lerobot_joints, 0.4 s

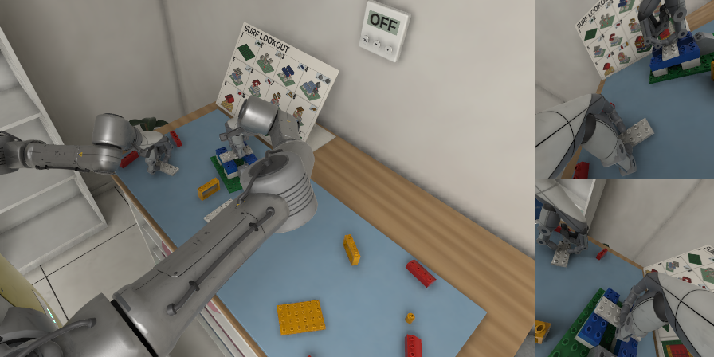R joints 90 19 -102 50 -45 35 141, 711 136 866, 0 1 -100, 39 92 1, 0, tips 19 45 119, 22 55 120, 7 48 68, -11 46 60. L joints 23 55 -39 131 22 -92 75, 548 298 822, 0 0 -100, -96 -28 0, 11, tips 17 -31 122, 18 -70 124, 7 -47 80, -11 -44 72. Torso joints 659. Base. Camera 181 -453 1585, 51 46 -73, 66 -75 0
{"right_j1.pos": 90.0, "right_j2.pos": 19.1, "right_j3.pos": -102.5, "right_j4.pos": 50.4, "right_j5.pos": -44.8, "right_j6.pos": 35.3, "right_j7.pos": 140.9, "right_grip.pos": 0, "right_thumb_x.pos": 19.1, "right_thumb_y.pos": 45.5, "right_thumb_z.pos": 119.0, "right_index_x.pos": 21.7, "right_index_y.pos": 54.7, "right_index_z.pos": 119.8, "right_middle_x.pos": 7.1, "right_middle_y.pos": 48.3, "right_middle_z.pos": 68.0, "right_ring_x.pos": -10.7, "right_ring_y.pos": 46.2, "right_ring_z.pos": 60.2, "left_j1.pos": 22.8, "left_j2.pos": 55.4, "left_j3.pos": -39.5, "left_j4.pos": 131.0, "left_j5.pos": 22.1, "left_j6.pos": -91.5, "left_j7.pos": 74.9, "left_grip.pos": 10, "left_thumb_x.pos": 16.5, "left_thumb_y.pos": -31.4, "left_thumb_z.pos": 122.2, "left_index_x.pos": 18.1, "left_index_y.pos": -69.7, "left_index_z.pos": 123.5, "left_middle_x.pos": 6.6, "left_middle_y.pos": -46.9, "left_middle_z.pos": 80.1, "left_ring_x.pos": -10.6, "left_ring_y.pos": -43.7, "left_ring_z.pos": 71.6, "t1.pos": 658.9, "forward.pos": 0.0, "left.pos": 0.0, "turn_left.pos": 0.0}

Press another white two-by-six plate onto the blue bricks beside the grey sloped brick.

{"right_j1.pos": 88.8, "right_j2.pos": 18.1, "right_j3.pos": -103.0, "right_j4.pos": 49.1, "right_j5.pos": -45.1, "right_j6.pos": 35.0, "right_j7.pos": 140.2, "right_grip.pos": 0, "right_thumb_x.pos": 20.1, "right_thumb_y.pos": 55.5, "right_thumb_z.pos": 117.0, "right_index_x.pos": 21.8, "right_index_y.pos": 47.4, "right_index_z.pos": 117.9, "right_middle_x.pos": 7.1, "right_middle_y.pos": 48.7, "right_middle_z.pos": 67.4, "right_ring_x.pos": -10.6, "right_ring_y.pos": 45.5, "right_ring_z.pos": 60.7, "left_j1.pos": 23.0, "left_j2.pos": 55.4, "left_j3.pos": -39.4, "left_j4.pos": 130.7, "left_j5.pos": 22.4, "left_j6.pos": -91.4, "left_j7.pos": 74.7, "left_grip.pos": 0, "left_thumb_x.pos": 16.9, "left_thumb_y.pos": -38.7, "left_thumb_z.pos": 120.7, "left_index_x.pos": 18.6, "left_index_y.pos": -62.6, "left_index_z.pos": 121.7, "left_middle_x.pos": 6.6, "left_middle_y.pos": -46.9, "left_middle_z.pos": 79.0, "left_ring_x.pos": -10.6, "left_ring_y.pos": -43.7, "left_ring_z.pos": 70.1, "t1.pos": 657.7, "forward.pos": 0.0, "left.pos": -0.1, "turn_left.pos": 0.0}
